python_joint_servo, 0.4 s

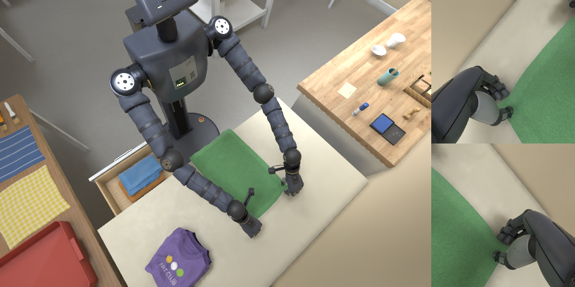R joints 63 8 -51 32 46 -50 2, 751 -139 816, -5 -2 -100, 96 27 -5, 21, tips 15 27 125, 21 63 126, 4 63 126, -13 64 122, -28 65 109. L joints 63 8 -57 35 48 -49 7, 745 109 816, -4 1 -100, -96 29 4, 20, tips 15 -28 125, 21 -63 126, 4 -64 125, -12 -65 121, -28 -66 109. Torso joints 700. Base. Camera 659 -293 1839, -29 26 -92, 64 77 2
right.servo_j([1.100, 0.137, -0.888, 0.561, 0.803, -0.873, 0.033])
right.gripper.move(0.021)
right.move_thumb(0.015, 0.027, 0.125)
right.move_index(0.021, 0.063, 0.126)
right.move_middle(0.004, 0.063, 0.126)
right.move_ring(-0.013, 0.064, 0.122)
right.move_little(-0.028, 0.065, 0.109)
left.servo_j([1.103, 0.133, -0.999, 0.617, 0.841, -0.857, 0.125])
left.gripper.move(0.020)
left.move_thumb(0.015, -0.028, 0.125)
left.move_index(0.021, -0.063, 0.126)
left.move_middle(0.004, -0.064, 0.125)
left.move_ring(-0.012, -0.065, 0.121)
left.move_little(-0.028, -0.066, 0.109)
torso.move(0.700)
base.move(0.000, 0.000, 0.000)

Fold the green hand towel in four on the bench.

right.servo_j([1.089, 0.143, -0.889, 0.568, 0.801, -0.876, 0.035])
right.gripper.move(0.003)
right.move_thumb(0.015, 0.034, 0.124)
right.move_index(0.021, 0.052, 0.125)
right.move_middle(0.004, 0.054, 0.125)
right.move_ring(-0.013, 0.056, 0.122)
right.move_little(-0.028, 0.056, 0.109)
left.servo_j([1.091, 0.139, -1.001, 0.625, 0.838, -0.854, 0.128])
left.gripper.move(0.004)
left.move_thumb(0.015, -0.036, 0.125)
left.move_index(0.021, -0.053, 0.126)
left.move_middle(0.004, -0.055, 0.126)
left.move_ring(-0.012, -0.058, 0.121)
left.move_little(-0.027, -0.058, 0.109)
